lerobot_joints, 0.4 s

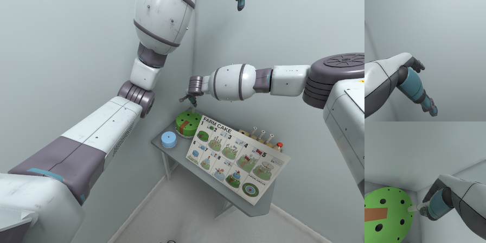R joints 103 21 -112 88 -134 56 -124, 813 17 175, 20 -28 -94, 89 44 6, 4, tips 22 40 153, 24 72 155, 9 56 78. L joints 83 4 -24 100 36 -84 37, 733 -119 719, 38 -55 -74, -79 22 -57, 119, tips 22 14 152, 30 -130 154, 6 -130 154. Torso joints 559. Base. Camera 122 11 689, 70 9 -71, 13 -99 0
{"right_j1.pos": 102.7, "right_j2.pos": 21.2, "right_j3.pos": -111.8, "right_j4.pos": 88.4, "right_j5.pos": -133.9, "right_j6.pos": 56.4, "right_j7.pos": -123.8, "right_grip.pos": 3, "right_thumb_x.pos": 21.8, "right_thumb_y.pos": 40.4, "right_thumb_z.pos": 152.8, "right_index_x.pos": 24.3, "right_index_y.pos": 72.5, "right_index_z.pos": 154.9, "right_middle_x.pos": 8.8, "right_middle_y.pos": 56.3, "right_middle_z.pos": 78.5, "left_j1.pos": 83.0, "left_j2.pos": 4.1, "left_j3.pos": -24.5, "left_j4.pos": 99.7, "left_j5.pos": 36.1, "left_j6.pos": -84.0, "left_j7.pos": 37.0, "left_grip.pos": 100, "left_thumb_x.pos": 21.5, "left_thumb_y.pos": 13.6, "left_thumb_z.pos": 151.9, "left_index_x.pos": 29.9, "left_index_y.pos": -129.6, "left_index_z.pos": 153.6, "left_middle_x.pos": 5.8, "left_middle_y.pos": -130.1, "left_middle_z.pos": 154.5, "t1.pos": 558.8, "forward.pos": 0.0, "left.pos": 0.0, "turn_left.pos": 0.0}

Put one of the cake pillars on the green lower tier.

{"right_j1.pos": 100.8, "right_j2.pos": 16.9, "right_j3.pos": -111.5, "right_j4.pos": 84.1, "right_j5.pos": -134.8, "right_j6.pos": 56.3, "right_j7.pos": -122.9, "right_grip.pos": 0, "right_thumb_x.pos": 25.0, "right_thumb_y.pos": 57.4, "right_thumb_z.pos": 147.8, "right_index_x.pos": 26.8, "right_index_y.pos": 56.6, "right_index_z.pos": 149.5, "right_middle_x.pos": 8.8, "right_middle_y.pos": 56.3, "right_middle_z.pos": 78.4, "left_j1.pos": 83.0, "left_j2.pos": 4.0, "left_j3.pos": -24.5, "left_j4.pos": 99.7, "left_j5.pos": 36.1, "left_j6.pos": -84.0, "left_j7.pos": 37.0, "left_grip.pos": 100, "left_thumb_x.pos": 21.3, "left_thumb_y.pos": 13.5, "left_thumb_z.pos": 151.9, "left_index_x.pos": 29.9, "left_index_y.pos": -129.5, "left_index_z.pos": 153.6, "left_middle_x.pos": 5.8, "left_middle_y.pos": -130.1, "left_middle_z.pos": 154.5, "t1.pos": 558.9, "forward.pos": 0.1, "left.pos": 0.0, "turn_left.pos": 0.0}
